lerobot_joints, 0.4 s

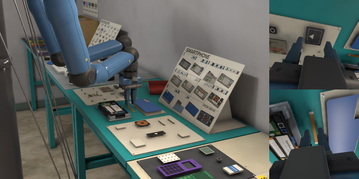R joints -32 12 88 0 -100 -58, 444 11 29, -1 0 -100, 100 0 -1, 20. L joints -3 10 94 0 -104 3, 493 197 48, -1 0 -100, 0 -100 0, 56. Torso joints 702. Base. Camera -170 -1396 585, 39 87 -31, 91 -41 0
{"right_j1.pos": -32.0, "right_j2.pos": 11.7, "right_j3.pos": 88.2, "right_j4.pos": 0.1, "right_j5.pos": -100.1, "right_j6.pos": -58.0, "right_grip.pos": 22, "left_j1.pos": -2.6, "left_j2.pos": 9.6, "left_j3.pos": 94.5, "left_j4.pos": 0.2, "left_j5.pos": -104.5, "left_j6.pos": 2.7, "left_grip.pos": 59, "t1.pos": 702.3, "forward.pos": 0.0, "left.pos": 0.0, "turn_left.pos": 0.0}

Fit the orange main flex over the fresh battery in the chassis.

{"right_j1.pos": -32.0, "right_j2.pos": 11.5, "right_j3.pos": 88.2, "right_j4.pos": 0.1, "right_j5.pos": -99.7, "right_j6.pos": -58.0, "right_grip.pos": 22, "left_j1.pos": -2.5, "left_j2.pos": 10.2, "left_j3.pos": 91.8, "left_j4.pos": 0.1, "left_j5.pos": -102.2, "left_j6.pos": 2.6, "left_grip.pos": 59, "t1.pos": 702.3, "forward.pos": 0.0, "left.pos": 0.0, "turn_left.pos": 0.0}
